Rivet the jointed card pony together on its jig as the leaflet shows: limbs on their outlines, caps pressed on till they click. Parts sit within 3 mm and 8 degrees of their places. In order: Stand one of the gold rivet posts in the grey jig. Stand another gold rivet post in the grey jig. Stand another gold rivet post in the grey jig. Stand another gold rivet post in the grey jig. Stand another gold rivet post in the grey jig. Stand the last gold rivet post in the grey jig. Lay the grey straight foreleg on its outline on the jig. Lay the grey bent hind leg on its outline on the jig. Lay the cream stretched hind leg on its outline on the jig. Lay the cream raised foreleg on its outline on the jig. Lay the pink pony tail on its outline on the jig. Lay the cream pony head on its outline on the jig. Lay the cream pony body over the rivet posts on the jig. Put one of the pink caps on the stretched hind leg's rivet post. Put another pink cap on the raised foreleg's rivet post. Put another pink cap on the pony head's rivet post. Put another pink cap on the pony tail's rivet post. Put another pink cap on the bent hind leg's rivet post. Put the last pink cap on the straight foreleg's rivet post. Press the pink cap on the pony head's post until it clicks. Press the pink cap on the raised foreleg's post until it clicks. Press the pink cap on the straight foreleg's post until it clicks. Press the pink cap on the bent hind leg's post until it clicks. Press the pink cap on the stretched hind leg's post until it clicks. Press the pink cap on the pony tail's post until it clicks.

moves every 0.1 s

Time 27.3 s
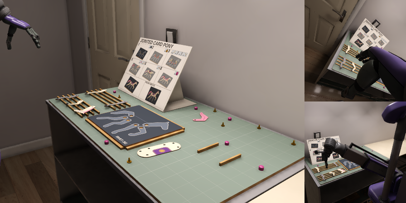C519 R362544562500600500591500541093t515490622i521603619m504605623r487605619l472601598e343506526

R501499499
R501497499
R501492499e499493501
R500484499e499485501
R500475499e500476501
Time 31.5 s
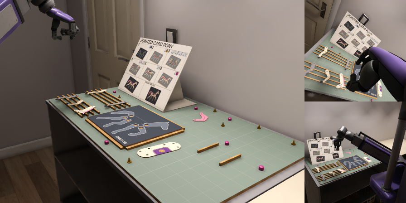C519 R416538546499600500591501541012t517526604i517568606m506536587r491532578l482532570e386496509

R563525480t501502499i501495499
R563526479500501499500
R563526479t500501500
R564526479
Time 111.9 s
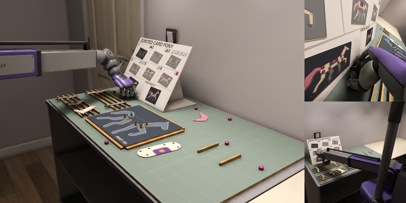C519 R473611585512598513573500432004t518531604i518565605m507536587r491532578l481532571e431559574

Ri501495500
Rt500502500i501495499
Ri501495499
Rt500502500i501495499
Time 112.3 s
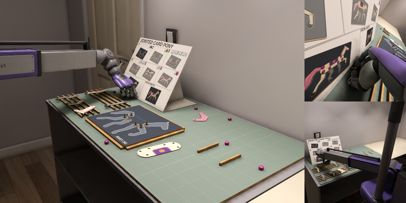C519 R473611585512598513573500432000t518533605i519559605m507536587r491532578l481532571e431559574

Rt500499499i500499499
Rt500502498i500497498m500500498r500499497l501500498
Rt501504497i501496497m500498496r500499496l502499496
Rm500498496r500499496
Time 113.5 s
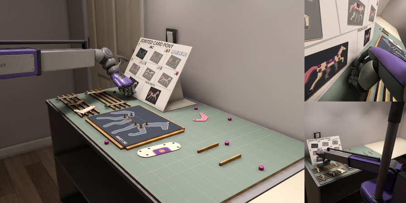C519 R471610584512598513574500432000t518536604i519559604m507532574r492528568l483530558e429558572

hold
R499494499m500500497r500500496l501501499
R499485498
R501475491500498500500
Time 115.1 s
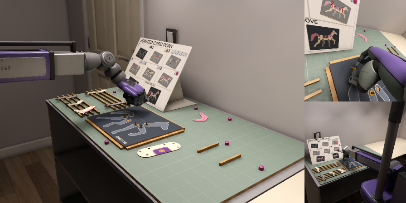C519 R485604531504598517597500475000t518536604i519559604m507532570r492528565l484531556e436552510

R500517496
R499511498500500500500
hold
Rt500501499i500497499r500500499
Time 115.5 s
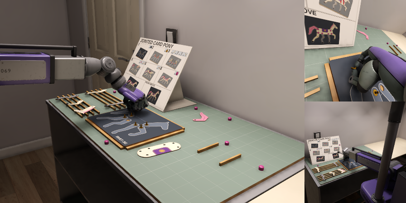C519 R485608531504598517597500475000t518536604i519559604m507532570r492528565l484531556e436556510

R500499499t500499500i500500501r500500501l501500500
Ri500501500r499500500l499500500
Rt500499500r500500499l499500500
Ri500501499r500500499l500500501
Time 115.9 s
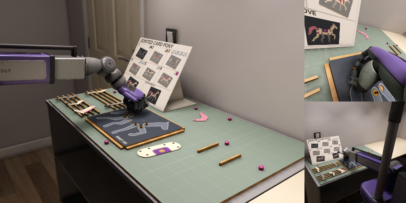C519 R485608531504598517597500475000t518535604i519560605m507532570r492528565l483531556e436556510

Rt500498500i500501500l501500500
Rt500495501i500505501m500500501r500500501l501500501
Rt500493501i499506501m500502508r500500504l500499505
Rt500496500m500503510r500502509l499500509
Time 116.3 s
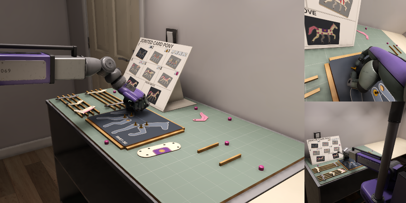C519 R485608531504598517597500475006t518529605i519566606m507533575r492528568l483530559e436556510

Rt500499499i499502500m499503510l499500506
Rm499502508r499502506l500502509
Rm500502506r499501504l500502507
R499499499496499501500m500501503l500501502
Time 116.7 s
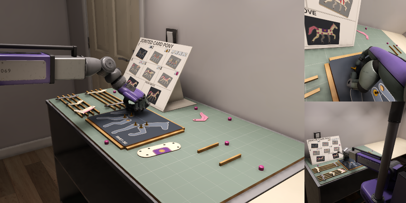C519 R485608531504598517597500475008t518529604i518567606m506536585r491531577l482532569e436556510

R499498499488497503500m500501502r500500501l500501502
R499498500479497505500l500501502
R500497500472498506500
R500497500469499507500
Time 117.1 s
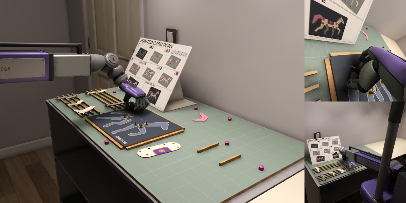C519 R485608530498599490598500478008t518529604i518567606m506536586r491531578l482533570e438555518

R500497500468500508500l500500501
R500498501468500508500
R500498501468500507500
R500499501469500507500
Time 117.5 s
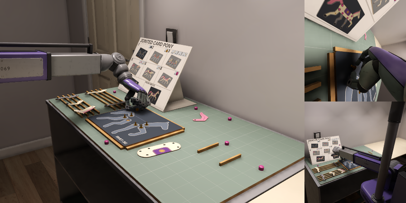C519 R484607529489587451598500478008t518529604i518567606m506536586r491531578l482532570e444557536

R500500500471500507500
R500502500478500505500
R500501499487500503500
R499500499
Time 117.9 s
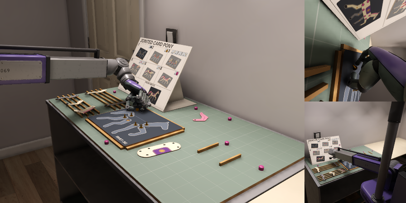C519 R484607528485571431598500478008t518529604i518567606m506536586r491531578l482532570e447564547

hold
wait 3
Rt500502500i500498499
Rt500505500i501495499
hold
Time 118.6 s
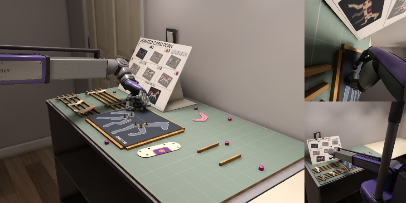C519 R484607528484571431598500478005t518531604i518565605m506536586r491531578l482532570e447565548

Ri501495499
Ri500495499
Rt500501500i500495499
Rt500498500i499500500
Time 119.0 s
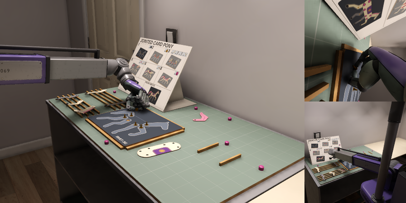C519 R484607528484571431598500478000t518533604i519559604m506536586r491531578l482532570e447565548

Rt500501498i500499499m500500499r500500498l501500499
Rt501504497i501497498m500498496r500499496l501499496
R500498499t500504498i501496498l502499496
R500497499t500504499i501495498m500498496r500499496l502499496
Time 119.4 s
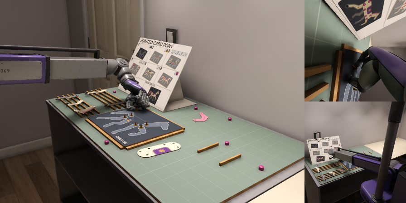C519 R484607529484571431598500478000t518535603i519559604m506535583r491530575l482531567e447565548

Ri501494497m500498496r500499496l502500496
Rt500504499m500499496r500499496l501499496
R499498499t500504498m500499496r500499496l501499496
Rm500499496r500499496l500499496
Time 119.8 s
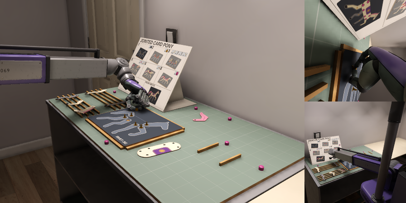C519 R484606529484571431598500478000t518535604i519558603m506533578r492529571l484530561e448564548

Rm500499496r500499496
Rm500499496r500499496
R500499499502501499500m501499496r500500496l500501499
R500498498510501498500
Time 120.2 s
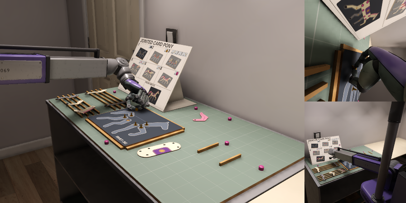C519 R484606529484571431598500478000t518536604i519558603m507532573r492528567l483530558e447564548

R499497498520500496500m500500497r500500497l500501499
R499496497526500494500
R499496497528500493500
R500497497528500493500i500496499m500501499r500501498
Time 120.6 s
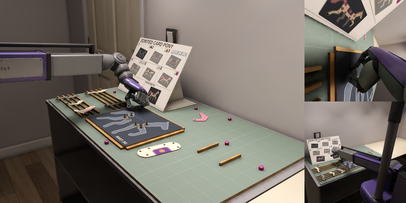C519 R484606529489588454597500477000t518536604i519557603m507532571r492528565l483531556e444557537

R499497498528500493500
R499498498528500493500
R499499498528500493500
R500499497528500494500
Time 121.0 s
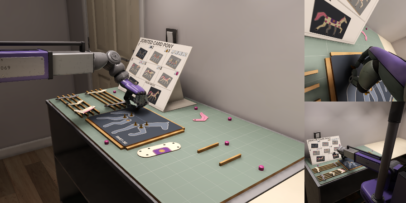C519 R484606530497599488597500478000t518536604i519557604m507533570r492529565l483531556e439553522

R499500497528500494500
R499501497527500493500t500504498i501495497r500500498
R499502498527500493500t500504499
R500502498527500493500
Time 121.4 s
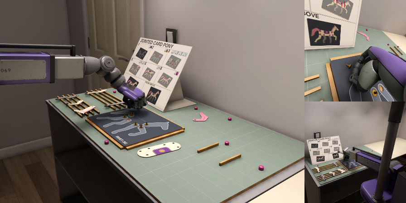C519 R485607531505597523597500478000t518540602i520552601m507533570r492529564l483531556e435555507

R500501498519500496500t500503500i500497499
R500500498509500498500t500503499
hold
Ri501497498
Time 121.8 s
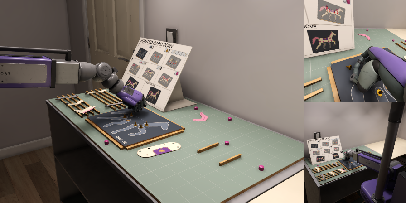C519 R485607532509592539597500478000t518541602i520552602m507533570r492529564l483531556e433558500

R500498499498501501500t500501500i500499499r500500499
R500496499493504502500t500497501i499503501m500500505r500500503l500500502
R500494500487507503500t500492502i498511503m500501507r499502510l500500507
R500492501480506505500t500490502i498514503m499503514r499501509l500500510
